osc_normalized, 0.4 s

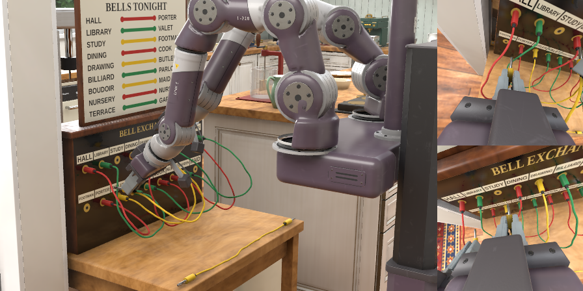R 537 90 250, 71 1 -70, -3 -100 -5, 12. L 503 218 192, 70 -10 -70, 1 -99 15, 13. Base. Camera -532 1380 646, 55 -81 -22, -83 -56 1

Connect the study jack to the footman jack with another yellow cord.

[0.148, 0.134, -0.125, 0.006, 0.004, 0.030, 0.99, 0.336, 0.060, -0.334, -0.002, 0.008, -0.011, 1.00, 0.000, 0.000, 0.000]
